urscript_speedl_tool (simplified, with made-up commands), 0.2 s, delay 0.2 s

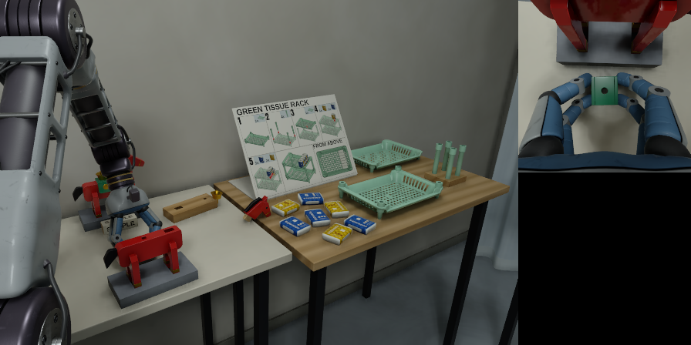R -277 519 795, 28 88 -37, -79 0 -61, 31, tips 19 -24 146, 18 24 146, -18 24 146, -18 -24 146. Camera 554, 0 38 93, 100 0 0

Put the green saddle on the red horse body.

speedl(in_tool([0.094, 0.000, -0.119, -0.65, -0.01, 1.26]), a=5)
rq_move(222)
set_thumb([0.000, 0.000, 0.000])
set_index([0.000, 0.000, 0.000])
set_middle([0.000, 0.000, 0.000])
set_ring([0.000, 0.000, 0.000])
